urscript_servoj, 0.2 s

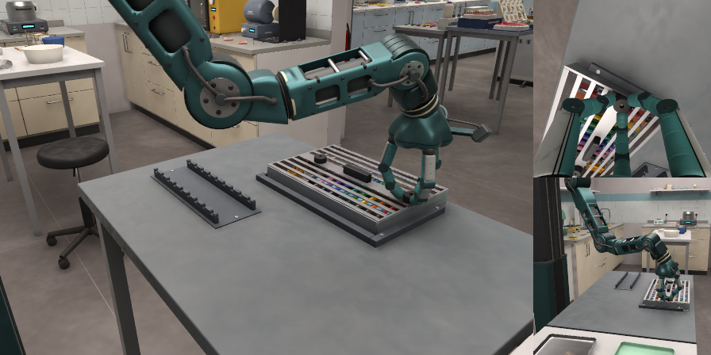R joints 26 26 78 17 -67 153, 547 -193 54, -1 0 -100, -100 1 1, 21, tips 0 -20 152, 15 9 151, -17 10 152. Torso joints 819. Base. Camera -57 -603 402, 53 74 -42, 81 -59 -2
servoj([0.4513, 0.4453, 1.3547, 0.3025, -1.1730, 2.6705])
rq_move(219)
set_thumb([0.000, -0.020, 0.152])
set_index([0.015, 0.009, 0.151])
set_middle([-0.017, 0.010, 0.152])
set_torso([0.819])
set_base([0.000, 0.000, 0.0000])

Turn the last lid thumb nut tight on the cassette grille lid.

servoj([0.4247, 0.4295, 1.3818, 0.1667, -1.1311, 2.8879])
rq_move(242)
set_thumb([0.000, -0.019, 0.151])
set_index([0.014, 0.008, 0.151])
set_middle([-0.016, 0.009, 0.151])
set_base([0.000, 0.000, -0.0005])
